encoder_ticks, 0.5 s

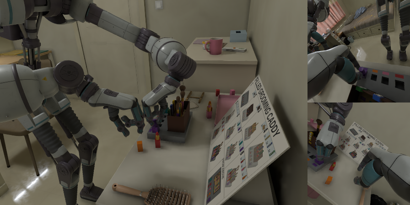R joints 30 65 -34 129 22 -54 50, 591 -275 153, 22 4 -97, 96 17 22, 13, tips 22 35 154, 23 82 155, 9 54 93. L joints 76 18 -75 79 97 -83 -85, 607 -91 80, 0 -1 -100, 76 65 -1, 0, tips 20 -44 151, 24 -74 155, 9 -56 78. Torso joints 518. Base. Camera 864 -794 528, -31 84 -44, 95 31 -7
2390,2782,1660,3510,2300,1431,2622,13,22,35,154,23,82,155,9,54,93,2912,2250,1198,2943,3153,1098,1084,0,20,-44,151,24,-74,155,9,-56,78,518,0,0,2048

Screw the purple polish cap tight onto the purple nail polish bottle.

2391,2782,1660,3511,2300,1430,2622,14,22,35,154,23,83,155,9,54,93,2911,2252,1197,2944,3152,1097,1085,13,21,-34,152,23,-82,154,9,-55,82,518,0,0,2048
